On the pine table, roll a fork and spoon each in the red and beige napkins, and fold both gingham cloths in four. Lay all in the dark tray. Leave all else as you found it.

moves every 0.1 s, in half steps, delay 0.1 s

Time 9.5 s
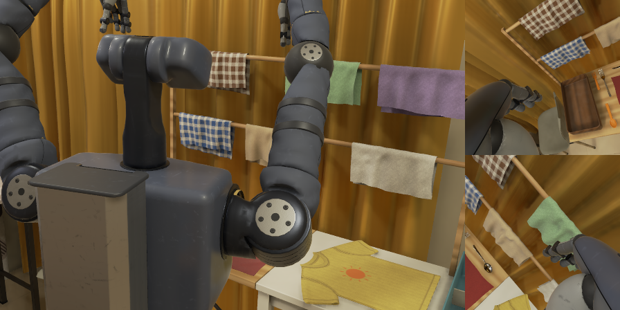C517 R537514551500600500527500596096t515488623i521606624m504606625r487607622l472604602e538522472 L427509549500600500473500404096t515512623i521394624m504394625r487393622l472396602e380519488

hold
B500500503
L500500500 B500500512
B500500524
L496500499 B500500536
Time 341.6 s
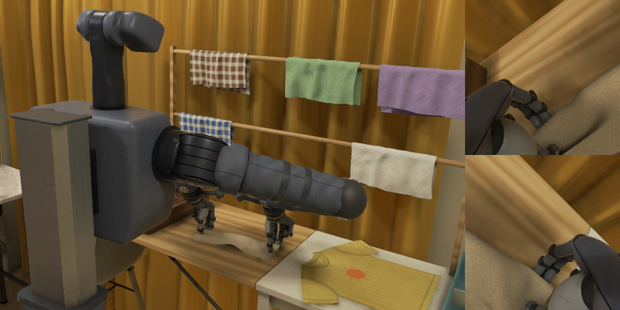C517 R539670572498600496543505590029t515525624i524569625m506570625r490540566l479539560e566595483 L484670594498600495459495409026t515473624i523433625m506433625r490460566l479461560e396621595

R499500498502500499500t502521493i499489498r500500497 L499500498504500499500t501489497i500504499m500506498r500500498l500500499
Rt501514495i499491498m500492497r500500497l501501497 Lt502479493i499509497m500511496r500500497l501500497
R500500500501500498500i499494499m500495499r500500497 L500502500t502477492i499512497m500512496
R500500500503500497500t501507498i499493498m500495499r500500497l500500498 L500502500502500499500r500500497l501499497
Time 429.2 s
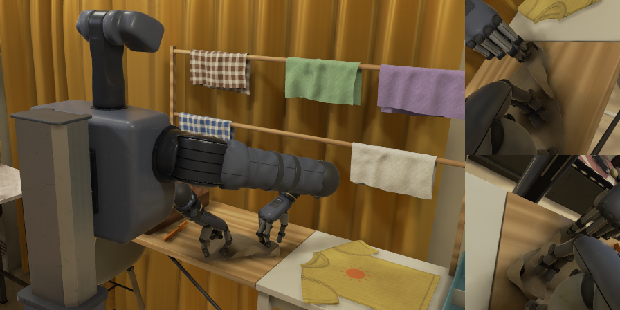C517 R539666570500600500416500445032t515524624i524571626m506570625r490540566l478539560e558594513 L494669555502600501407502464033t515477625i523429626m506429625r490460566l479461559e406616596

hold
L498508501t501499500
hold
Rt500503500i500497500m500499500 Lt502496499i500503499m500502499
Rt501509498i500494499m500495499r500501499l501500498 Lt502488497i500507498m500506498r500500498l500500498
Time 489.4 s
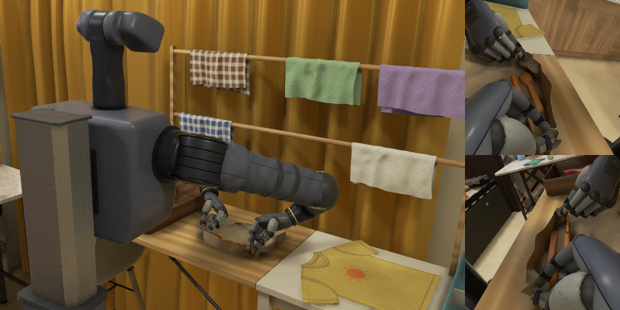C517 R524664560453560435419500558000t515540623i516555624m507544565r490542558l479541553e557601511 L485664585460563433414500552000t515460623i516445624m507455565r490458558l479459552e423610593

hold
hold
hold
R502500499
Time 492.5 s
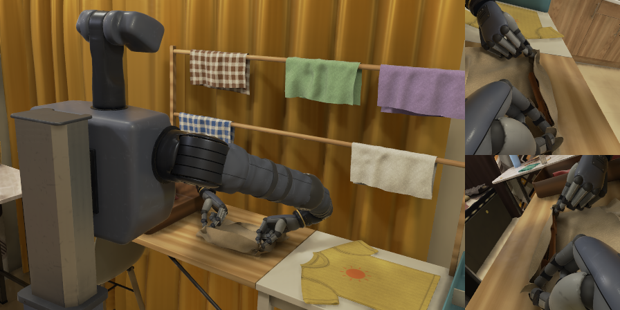C517 R530665564449555434421500561000t515539623i516556624m506544567r490541559l478541553e550605519 L486665591469563429409500540000t515461623i516444624m507456567r490458560l478460554e421610593

R510498497505502496500m500500505r500499505l500500503 L495498510503498497500m500500505r500500502l500500504
R511498501505502496500l500500502 L497498509505498496500t500508500r500500502l500500502e482492510
R509498503507504494500t500498500i500502500r500500502 L498498509508498498500t500503500i500498500
R508492506510506491500t500498500i500502500 L501494510511494497500t500502500i500498500r500500502
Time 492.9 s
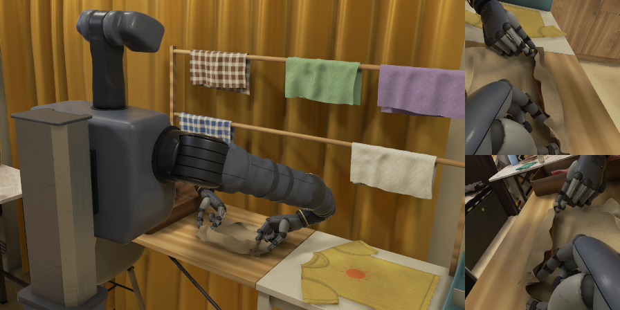C517 R532665564450558436421500562016t515525624i515568625m506544574r490540565l478540558e552604517 L485665594470566431408500540016t515474624i515431625m506456574r490459563l478461559e419609595

R509484508514508490500 L503486511517492493500r500501501
R512476511518510484500l501499501 L507478515520488492500r500501501
R511472515521514481500e537456449 L509474516522486491500t500501500r500501501
R511472515521516481500 L509474516523484493500
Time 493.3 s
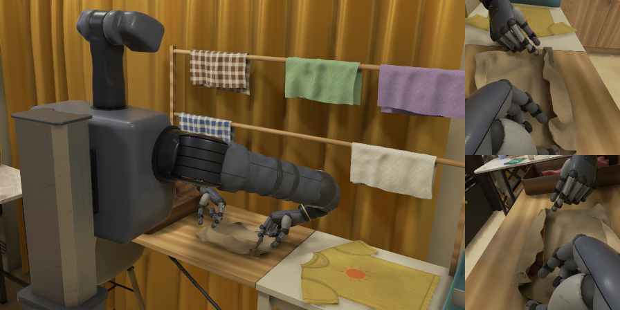C517 R534663567452569446425500566018t515523624i515570625m506544574r490540566l478539559e558599510 L487663597477575438406500534018t515476624i515430625m506456574r490460565l479461559e410607600

R513476515519518480500 L509476516523482493500
R511478515518518482500 L509480516523482493500
R509482516516518483500 L509484516522482496500
R509488516514520483500 L510488514520480496500e471476513
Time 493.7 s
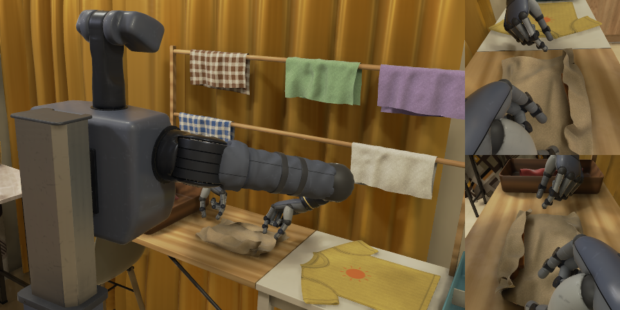C517 R537658571457582463435500576019t515523624i515570625m506544574r490540566l479539560e564591500 L489658601489586451402500521019t515477624i515430625m506456574r490460566l479461559e399604604

R510488518513522481500 L510488514520480496500
R510490518511524482500 L510488512520478498500
R508490519511524482500 L510490512518476499500
R507490517511524482500 L512490513518476499500
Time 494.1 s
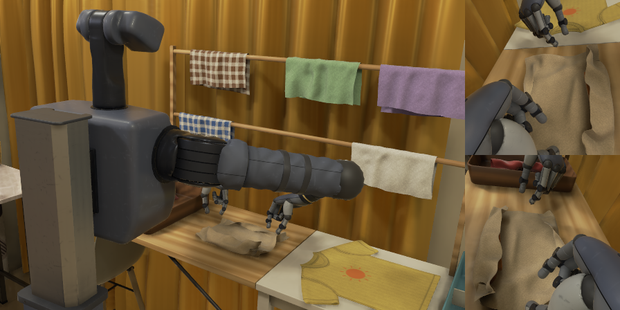C517 R539655575465591478448501585019t515523624i515570625m506544574r490540566l479539560e567587493 L492655604497593464400499506019t515477624i515430625m506456574r490460566l479461559e394598606

R506490519509526483500 L512492511519476501500
R506492519507526483500 L509494510518476503500
R505494517506524484500e504470493 L512494511517476501500
R505496517506524484500 L511494509515476502500
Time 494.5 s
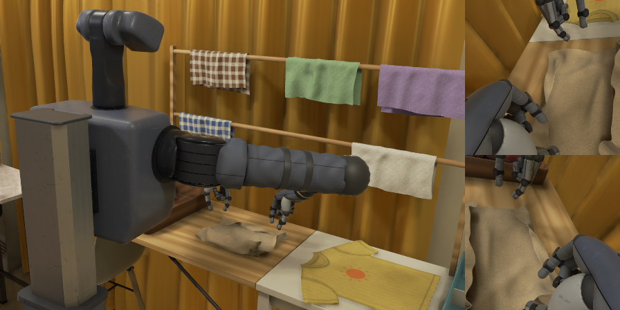C517 R541654580474596490466500594019t515523624i515570625m506544574r490540566l479539560e568582488 L495654608502597477401499487019t515477624i515430625m506456574r490460566l479461559e392592608

R505496517504524484500 L511498507513476502500e512474505
R505498515502526485500 L511500509512476505500
R503500516502526485500 L511498509512474505500
R503500516502528485500 L511498507512472505500
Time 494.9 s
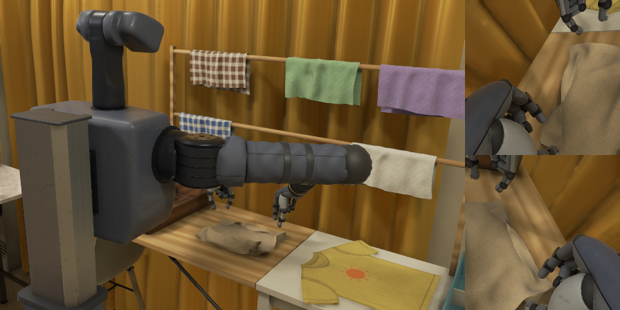C517 R543653584485599497484501599019t515523624i515570625m506544574r490540566l479539560e569576489 L497653610503599488405500469019t515477624i515430625m506456574r490460566l479461559e394587609

R505500515502530485500 L511500507510470505500
R505498515500528487500 L511500507509472503500
R504500513501524489500 L510500505509476503500
R503500511500518492500 L507500504506482505500
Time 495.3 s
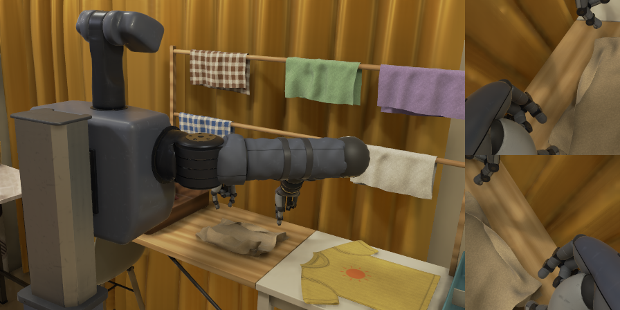C517 R544653588495600500505500600019t515523624i515570625m506544574r490540566l479539560e568573493 L499653612502600497414500449019t515477624i515430625m506456574r490460566l479461559e399587609

R502500508500512494500e498494513 L505500503503488503500
Re498494507
R500498500499502498500
hold
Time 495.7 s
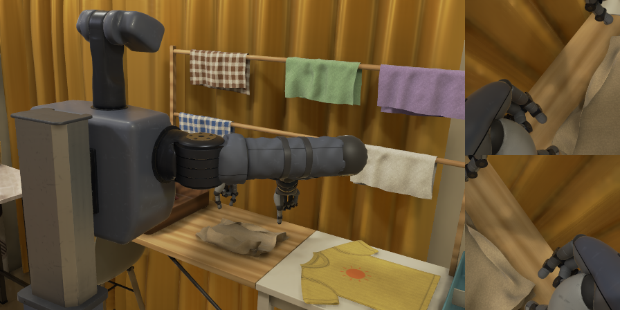C517 R545653589500600500515500599019t515523624i515570625m506544574r490540566l479539560e567573495 L501653613500600500419500441019t515477624i515430625m506456574r490460566l479461559e402588608

hold
R500506506500502500500 L502506501500498500500
R500514513500504500500 L503514503t500495499i500505499m500500499r500500499
R501524516500508500500 L504522507500498500500t500498500i499502500m500501500r499500500
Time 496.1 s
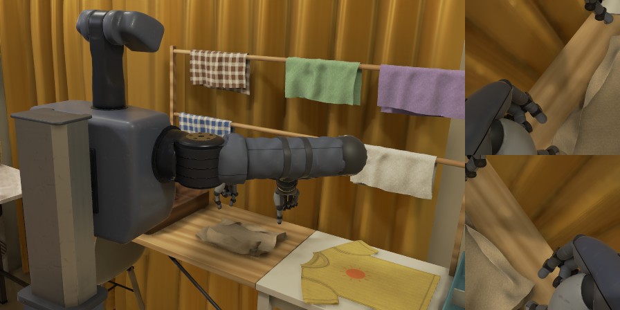C517 R545654590500600500516500599019t515523624i515570625m506544574r490540566l479539560e567574496 L501654613500600500420500441019t515477624i515430625m506456574r490460566l479461559e402588608

R502528520500510500500 L505530511500496500500t500495499i500504499m500500499
R502532520500508500500 L505532509500496500500t501491498i501508498m500500497r500499498l500499498
R501532516500508500500 L504530507t500501500i500499500m500499500r500500501l500500501
R501530510500506500500 L504530505r500500501l500500501
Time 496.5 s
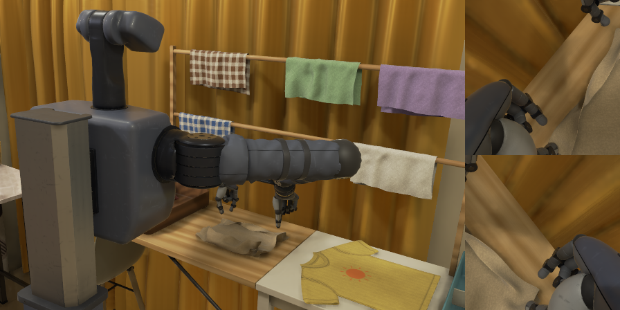C517 R545660594500600500522500598019t515523624i515570625m506544574r490540566l479539560e566578501 L502660615500600500421499439011t515471623i516434624m506457573r490460565l479461559e404592607

R500528506500504500500 L503528503e507510496
R499528504502504499500 L501528502t500503501i500499501m500500501e507510496
R499528502502504499500 L501524502e503514495
R501520502 L500522500e501512496
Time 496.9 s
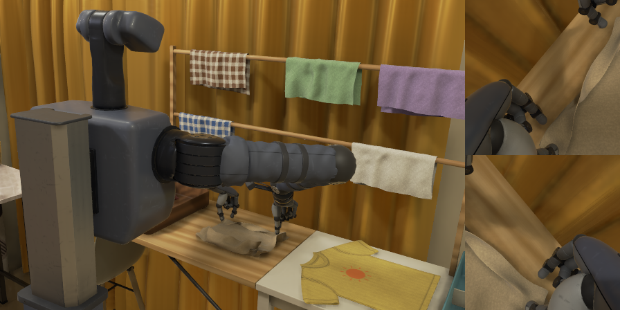C517 R545666596500600500526500597019t515523624i515570625m506544574r490540566l479539560e564582504 L503666616500600500421500439016t515474624i515431625m506456574r490460566l478461560e405594606

R501514502500502500500 L500514500e501506498
L500508500
R500502500 L500502500
hold
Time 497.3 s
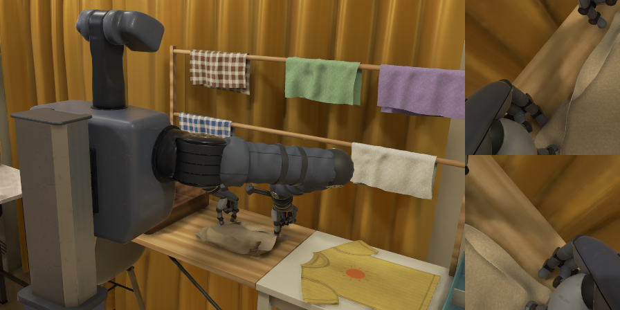C517 R545670596500600500527500596019t515523624i515570625m506544574r490540566l479539560e564584505 L503670616500600500421500439016t515475624i516432626m506456574r490460566l478461560e406596605

Rt500501500 Lt500498500i499502500
Rt500505499i500495499m500500499r500500499l500500499 Lt500493499i500507498m500500499r500500499l501500499
Rt500503500i500498500m500499500r499500500 Lt501488497i501513496m500500497r500500497l501500497
Rt500505499i500495499m500500499r500500499 Lt501487497i502513497
Rt500501500i500499500m500500501r500500501 Lm500500497r500500497
